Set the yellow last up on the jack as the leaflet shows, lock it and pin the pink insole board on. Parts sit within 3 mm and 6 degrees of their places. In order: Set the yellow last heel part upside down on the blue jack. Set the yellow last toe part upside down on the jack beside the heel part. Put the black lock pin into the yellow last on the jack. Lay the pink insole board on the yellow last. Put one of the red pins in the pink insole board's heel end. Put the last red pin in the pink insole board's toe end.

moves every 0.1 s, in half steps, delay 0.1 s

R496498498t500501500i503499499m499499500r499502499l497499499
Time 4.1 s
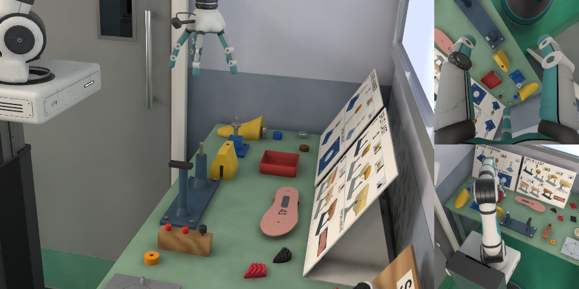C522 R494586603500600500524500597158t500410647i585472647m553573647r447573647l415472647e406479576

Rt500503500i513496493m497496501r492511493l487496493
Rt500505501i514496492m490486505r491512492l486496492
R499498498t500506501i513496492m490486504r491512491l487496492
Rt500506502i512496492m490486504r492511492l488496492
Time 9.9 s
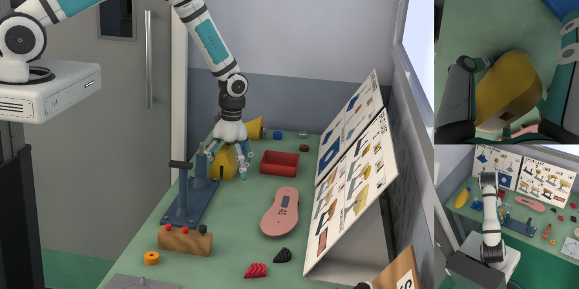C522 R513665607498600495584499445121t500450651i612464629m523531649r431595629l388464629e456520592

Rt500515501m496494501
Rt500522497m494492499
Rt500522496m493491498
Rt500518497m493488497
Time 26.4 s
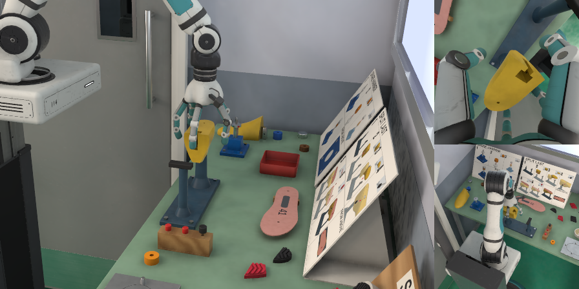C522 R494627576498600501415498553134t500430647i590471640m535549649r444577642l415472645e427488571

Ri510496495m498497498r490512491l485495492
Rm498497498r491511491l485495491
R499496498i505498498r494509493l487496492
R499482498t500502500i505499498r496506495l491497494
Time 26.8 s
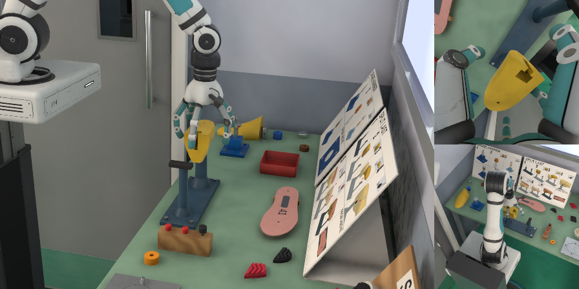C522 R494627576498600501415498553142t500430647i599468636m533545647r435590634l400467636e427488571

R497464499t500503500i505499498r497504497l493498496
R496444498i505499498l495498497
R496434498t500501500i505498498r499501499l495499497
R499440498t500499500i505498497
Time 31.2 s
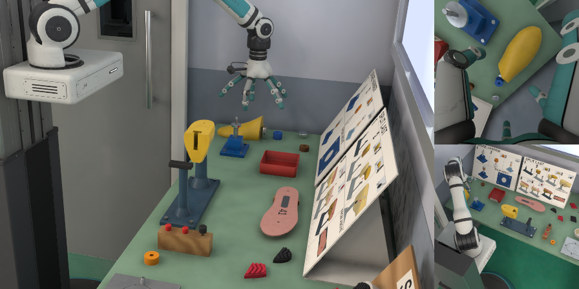C522 R538638682499600499553501585145t500432647i612464629m533545647r431595629l388464629e460519641

R507522517
hold
R499496498501500497500
hold
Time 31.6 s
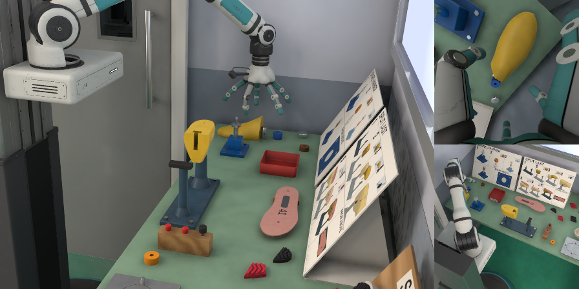C522 R540642685500600500560500580145t500432647i612464629m533545647r431595629l388464629e462526645

hold
R498520497
R498546497503500501500
R496574498
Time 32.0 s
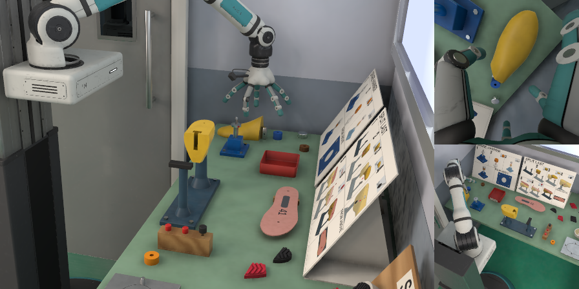C522 R540645685500600500560500580145t500432647i612464629m533545647r431595629l388464629e463527645

R496586498
R496578498
R499556498
R499528498
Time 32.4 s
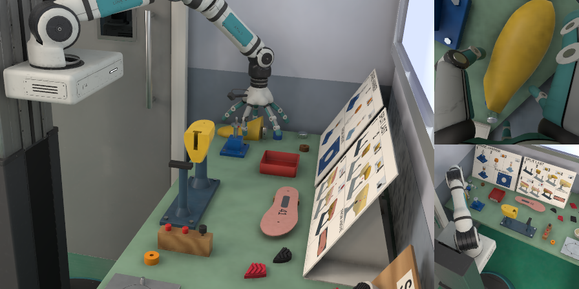C522 R540663685500600501560500580145t500432647i612464629m533545647r431595629l388464629e467539647

hold
hold
hold
Rt500507499m494492500l501500500
Rt500526500m495494502l505501504
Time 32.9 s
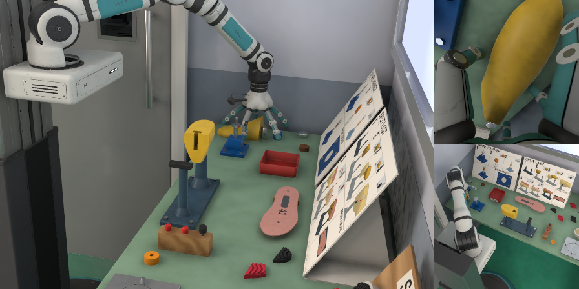C522 R540665685500600501560499580144t500432647i612464629m533545647r431595629l388464629e467540647

Rt500517504m496494502l505501504
Rt500509505m495494502
R497498499500502500500t500505506m494492501
Rt500505505m494492500
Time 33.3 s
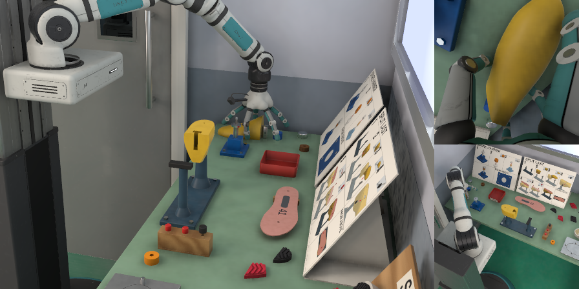C522 R540664685500600501560500580128t500448652i612464629m527538649r431595629l393465633e467540647

Rt500506504m493490499
Rt500515501
Rt500525497
hold
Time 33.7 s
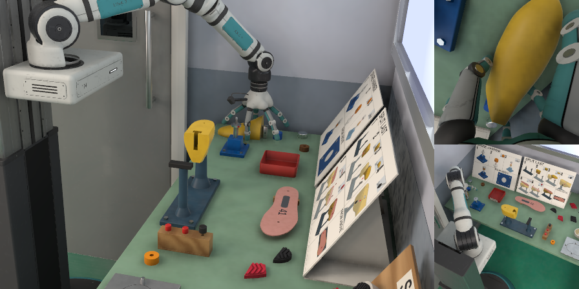C522 R540664685500600500560500580127t500449656i612464629m527538650r431595629l393465633e467540647

Rt500522496m494488498
hold
R499496498499500498500
R501476497498500494500
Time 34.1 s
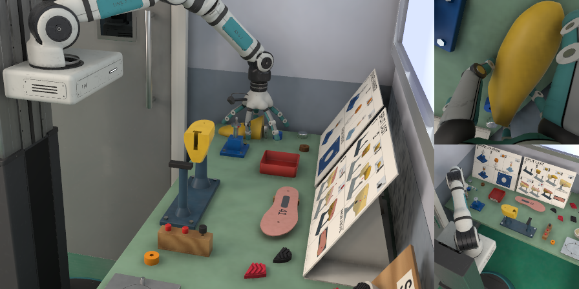C522 R540664685500600501560500580126t500455655i612464629m527543651r431595629l393465633e467540647

R507452495498500490500
R513428491498500490500
R521416485497500492500
R531416481499500498500
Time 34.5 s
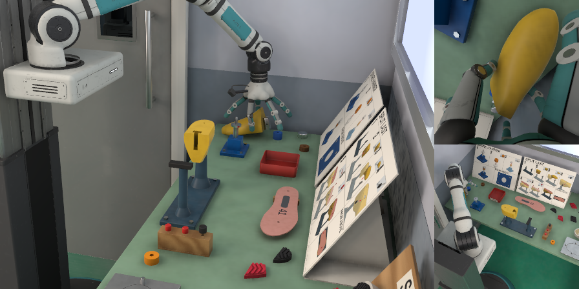C522 R542654684506600499560497580121t500461654i612464629m527542651r431595629l393465633e465533646

R535422480499500503500t500509498
R532430480499500498500
R497500499500500500500t500501500
hold
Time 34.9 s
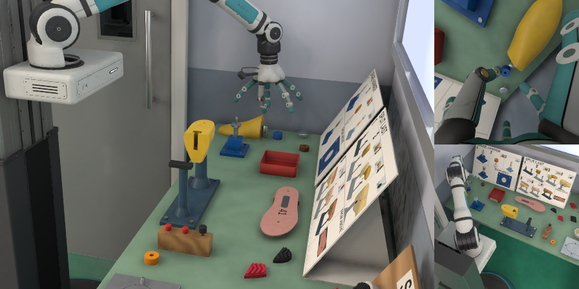C522 R550639681508600499560497580103t500473652i612464629m521527648r431595629l393465633e464527642

R486522505
hold
hold
Rt500501498m502504499
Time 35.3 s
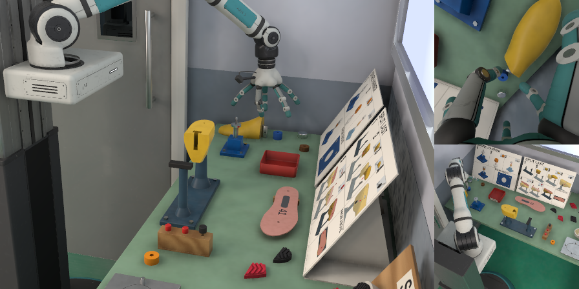C522 R547644682506600499560498580103t500473652i612464629m521527648r431595629l393465633e464528643

Rt500491498m504507499
Rt500492497
Rt500489498m506508500
Rt500485499m506509500
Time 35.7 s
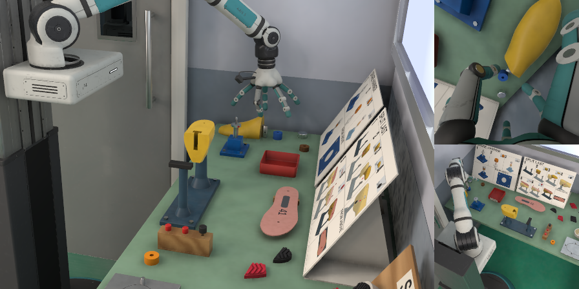C522 R547644682506600499560498580112t500466649i612464629m524533648r431595629l393465633e464528643

Rt500482500m506509500
Rt500481500m506509499
Rt500481498m505507499
Rt500484498
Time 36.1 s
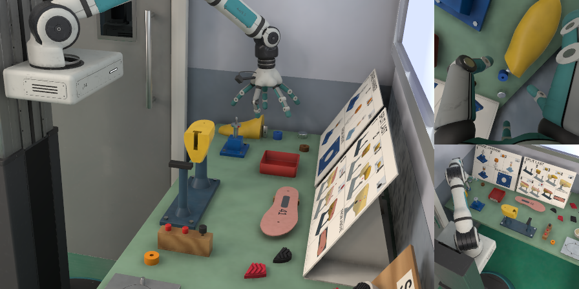C522 R547644682506600499560498580133t500446649i612464629m531543647r431595629l393465633e464528643

hold
hold
hold
R486510507499500503500
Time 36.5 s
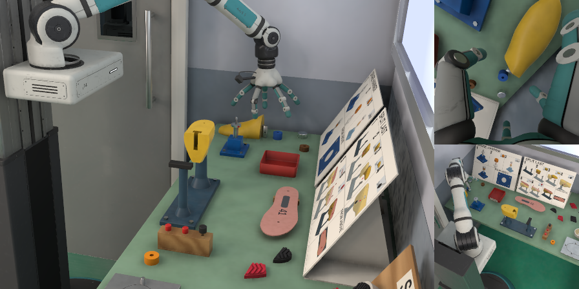C522 R547644682506600499560498580145t500433647i612464629m533546647r431595629l393465633e464528643

R475524517499500506500t500501500
R470534523497500507500t500502499
R472536522497502507500
R477542516499502506500
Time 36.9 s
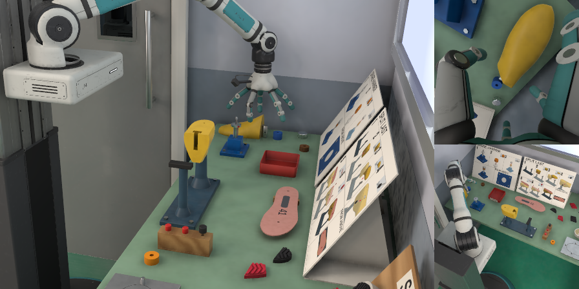C522 R542651686501600497560502580144t500434646i612464629m533546647r431595629l393465633e465533647

R484548509501500504500t500501500
R491548504
R496542501
R497532499
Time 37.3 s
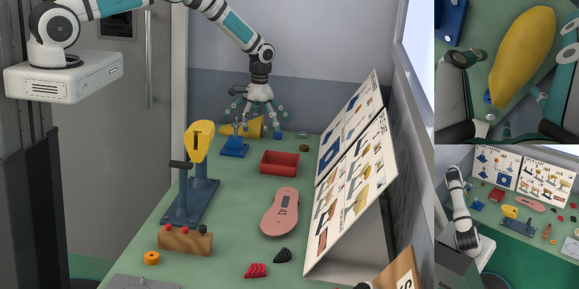C522 R540660688499600497560503580143t500435646i612464629m533546647r431595629l393465633e466539648

R497522499
R497510499
Rt500499500
hold
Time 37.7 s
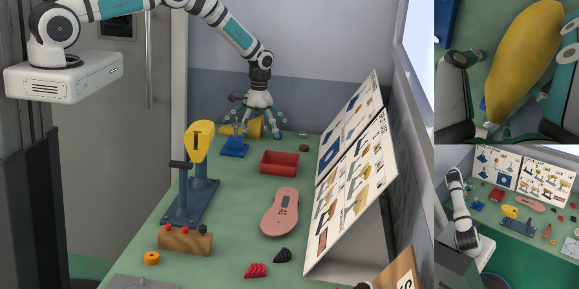C522 R540664688499600497560503580144t500435646i612464629m533546647r431595629l393465633e467543649

hold
R496502498
R493506497
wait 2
R499498498
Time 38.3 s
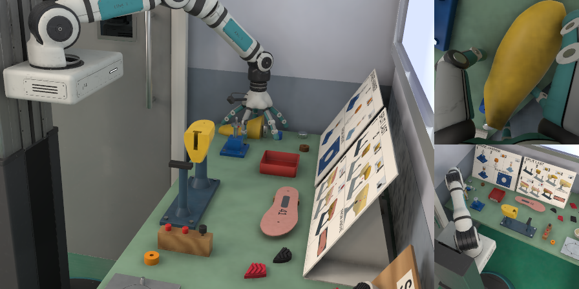C522 R539666688499600497560503580144t500434646i612464629m533546647r431595629l393465633e467543649

hold
Rt500508499m493490500
Rt500526499m496493502
Rt500512505m496494502
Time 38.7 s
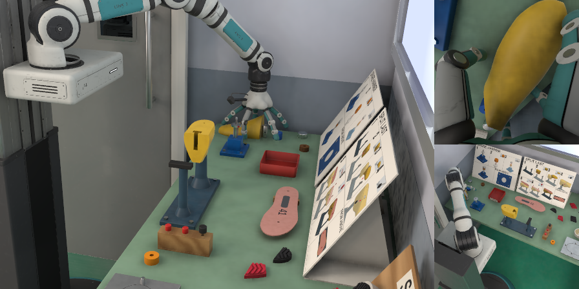C522 R539666688499600497560503580138t500439646i612464629m531543647r431595629l393465633e467543649

Rt500507506m496494502
Rt500505506m496494502
Rt500505505m495493502
Rt500506504m494492501
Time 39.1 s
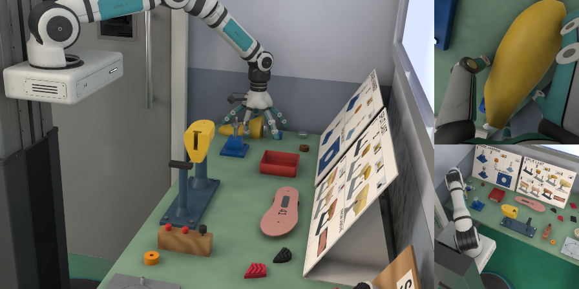C522 R540665688499600497560503580129t500449653i612464629m529540650r431595629l393465633e467543649

Rt500513501
R496502498t500523497
hold
hold
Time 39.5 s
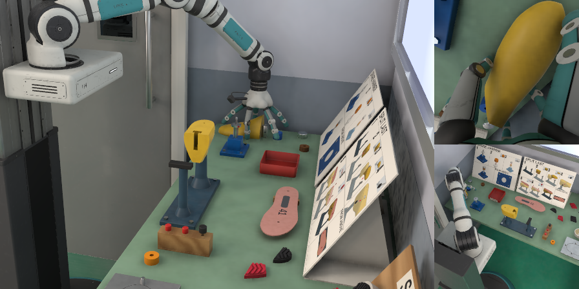C522 R539665688499600497560503580128t500451656i612464629m528541651r431595629l393465633e467543649

hold
R501486497498500497500
R503468498497500492500
R506450498496502491500
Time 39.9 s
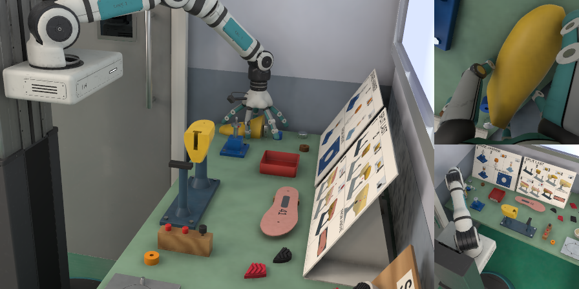C522 R540664687500600497560503580127t500458655i612464629m530546652r431595629l393465633e466540649

R508440494496502491500
R515434490498500494500
R522432487
R530432484501500502500
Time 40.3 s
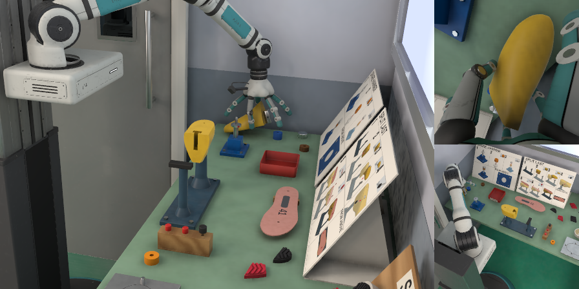C522 R543652686506600495561501580126t500459655i612464629m529547652r431595629l393465633e464532647

R531432481
R531428478499500498500
R527428479495500489500
R511444488488500469500
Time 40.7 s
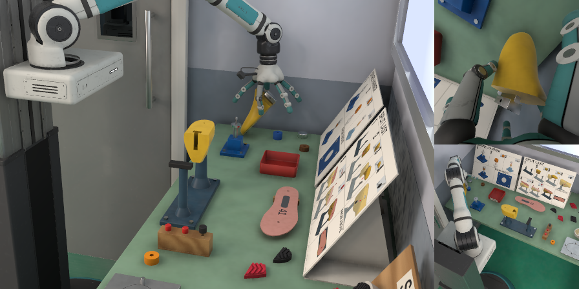C522 R549639683506600495561501579125t500461655i612464629m530546652r431595629l393465633e464530645

R492466496484500453500
R480482502482500449500
R475492505484500453500
R468502510488500462500
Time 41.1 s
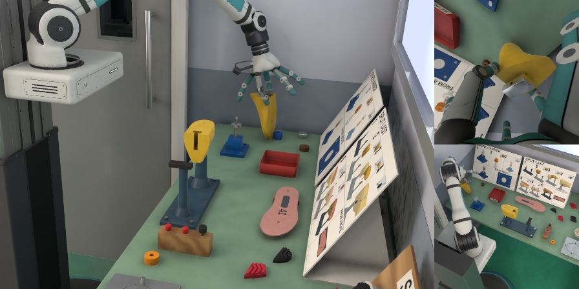C522 R550631681537591483559491580120t500464654i612464629m529543652r431595629l393465633e454515647

R448514519493498476500
R433526522498500497500m493490498
R429532520506500523500t500507499
R440536515514500541500
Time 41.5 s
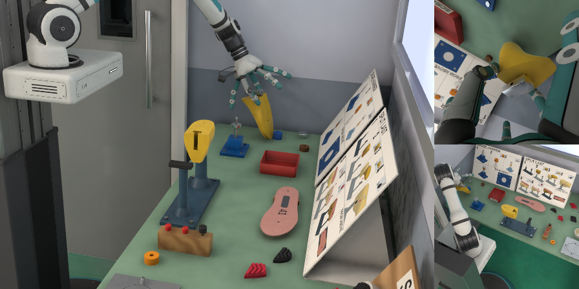C522 R541633685549584479557486581120t500465654i612464629m529543652r431595629l393465633e449513651

R456532511517500549500
R467530508518500551500
R471536508520500554500t500503499
R471542508521500558500
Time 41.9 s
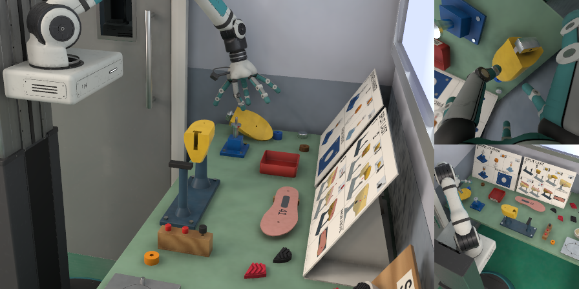C522 R530642688515598490561498580108t500471653i612464629m523534650r431595629l393465633e455518649

R503486498495500486500t500501500
Rt500501500
Rt500501500
hold
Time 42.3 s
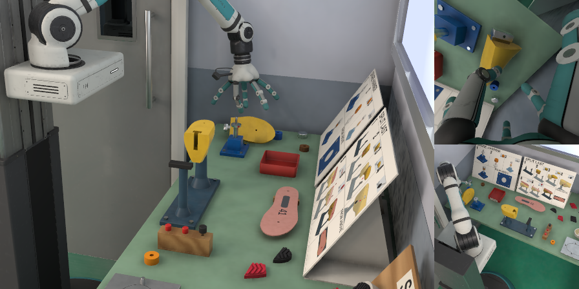C522 R529641688516598490561498579107t500473653i612464629m522533650r431595629l393465633e453516649

hold
hold
hold
Rt500496498m505505498l506502504
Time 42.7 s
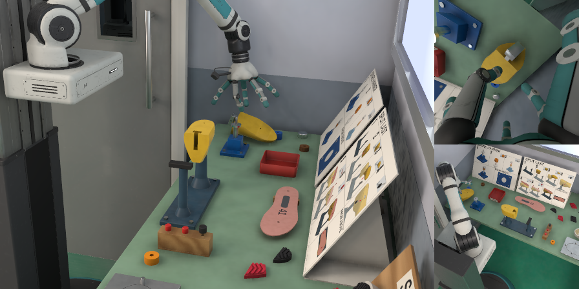C522 R530641688516598490561498579107t500473652i612464629m522533650r431595629l393465633e453516649

Rt500491498m506506498r508490509
Rt500491497m506506499r509488510
Rt500490498m507509500r508489510
Rt500487498m507510499r506491507
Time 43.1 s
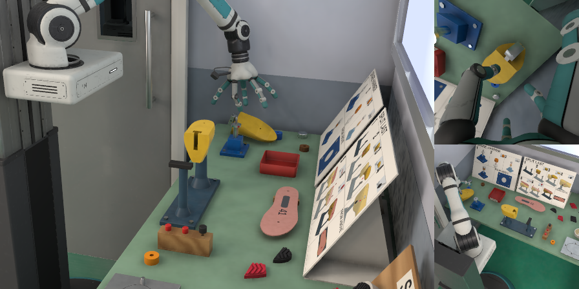C522 R530641688516598490561498579110t500465650i612464629m528538648r438586637l399467637e453516649

Rt500484499m507509499r506492506
Rt500482499m507509499r506492506
Rt500481498m505507499
Rt500486498m504505499r502497502
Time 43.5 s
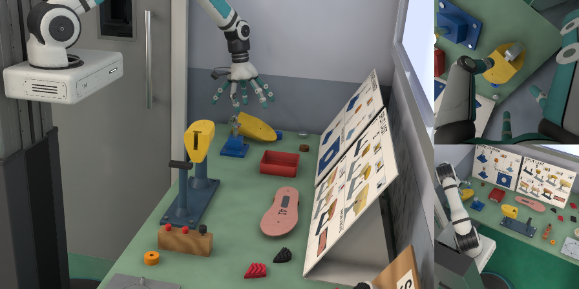C522 R530641688516598490561498579122t500449648i612464629m535548648r443578643l399467637e453516649

hold
hold
hold
Rt500491500m493490500r502498500l496499497
Rt500492501m491487500r501498500
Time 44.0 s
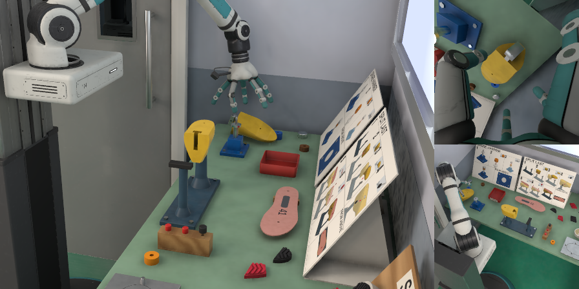C522 R530641688516598490561498579133t500435647i612464629m538553647r446575646l399467637e453516649

Rt500492501m491488500r502498500
Rt500493500m492490500r502497500
Rt500492500m493491500r503496501
Rt500492500r503496501
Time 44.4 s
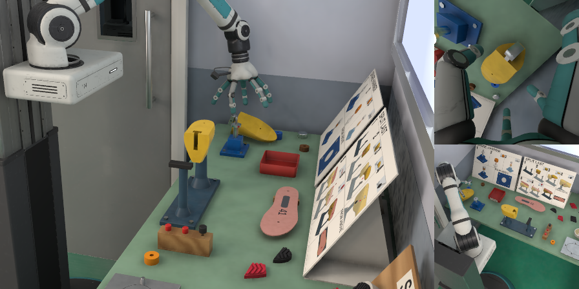C522 R530641688516598490561498579126t500425647i612464629m529540647r448572646l395466635e453516649

Rt500493500r503495501
Rt500495499r503496500
Rr503496500
Rr503496500
Rr503496500
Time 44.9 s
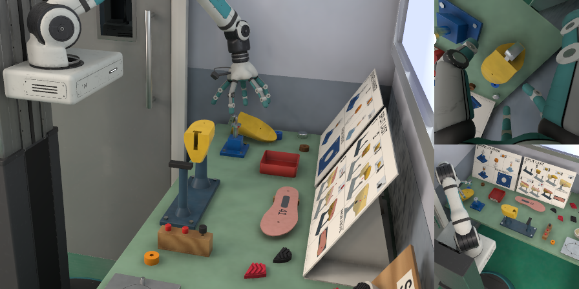C522 R530641688516598490561498579120t500415646i612464629m524533647r454563647l395466634e453516649

hold
R499498498503500501500t500499500
R504502492511506509500
R513508484521512517500
R521512478532516524500
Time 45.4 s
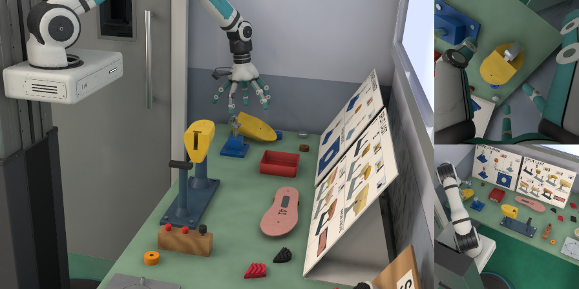C522 R530642688511599495563497577120t500414646i612464629m524533647r455562647l395466634e454517648

R523514477539518529500
R524514476541518530500
R522518480539518529500
R515526490533514523500
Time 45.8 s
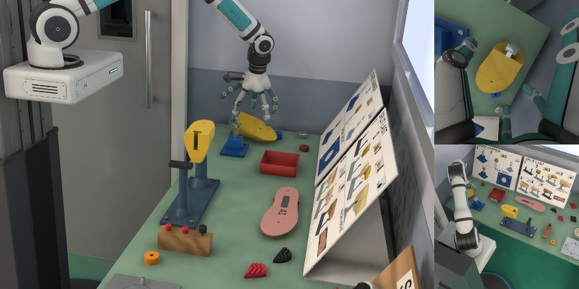C522 R536646684490596525575491565120t500414646i612464629m524533647r455562647l395466634e465525637

R506534498523510516500
R499536506511506509500
R494534509504502502500
R491526508
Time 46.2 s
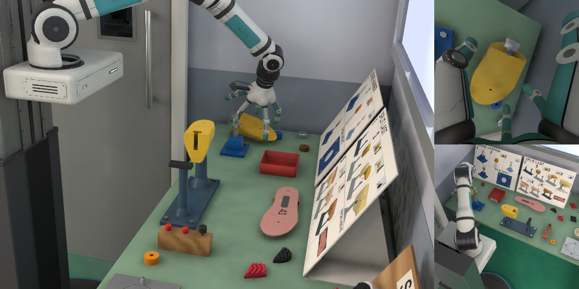C522 R536654685484592536579491560120t500414646i612464629m524533647r455562647l395466634e470534635

R493518507
hold
hold
hold
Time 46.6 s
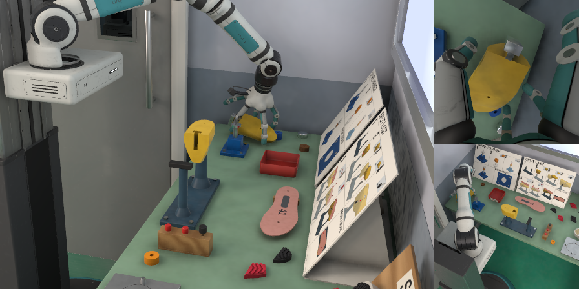C522 R536657686484592536579490560120t500414646i612464629m524533647r455562647l395466634e470535636

hold
R497500499
R496502501
R496502501501500502500
R497498499
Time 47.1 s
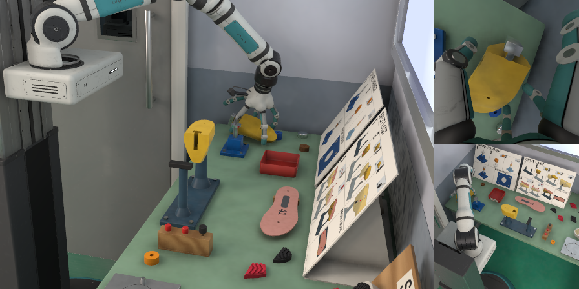C522 R536657686484592536579490560120t500414646i612464629m524533647r455562647l395466634e470535636

hold
hold
Rt500509501m494492500r505493500l506502505
Rt500530505m496494502r510486502l513504509
Rt500530504m496494502r510486502l515505509
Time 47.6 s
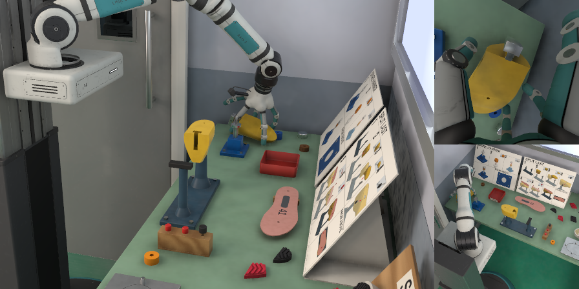C522 R536657686483592536579491560117t500415647i612464629m523532647r456560647l396466635e471536636

Rt500530501m496494501r510486500l515505508
Rt500529497m496494501r510487499l511503504
Rt500530496m496494501r509486499l513504505
Rt500530495m497493501l516506506
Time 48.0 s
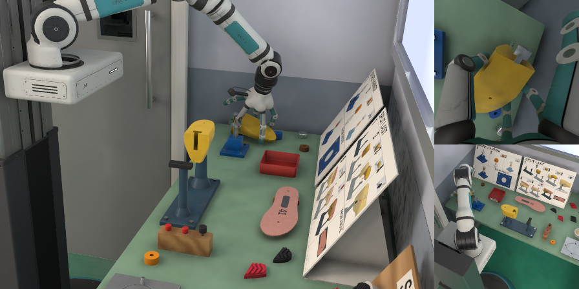C522 R535657686483592536579491560088t500441650i612464629m521530650r466551648l410470643e471536636

Rt500530494m498492501l516507505
Rt500529493m500491501l515508505
Rt500529492m500489500l515510504
Rt500529492m499487499l514511504
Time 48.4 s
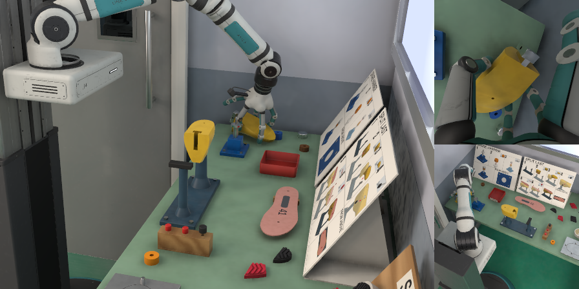C522 R535658686483592536580491560089t500450650i612464629m525536655r467555648l418472646e471536636

hold
R503490501
R503474501
R502450499
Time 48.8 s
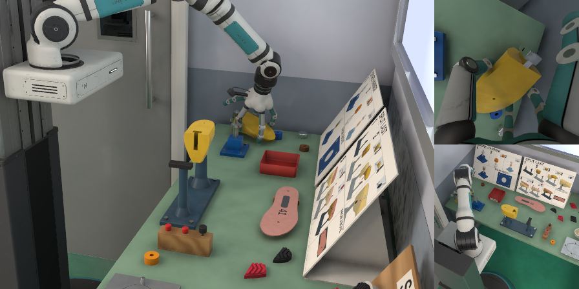C522 R535657686483592536580492559089t500453650i612464629m527537655r467556648l419473646e470535636

R496418491
R491394480
R487382468
R483384458
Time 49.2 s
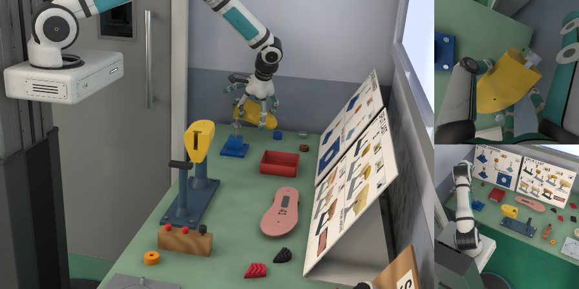C522 R535643685484592536579490560090t500454649i612464629m528538656r469558648l420476647e467525634

R480392446
R477398438
R473404429500500500500
R471410420499504498500
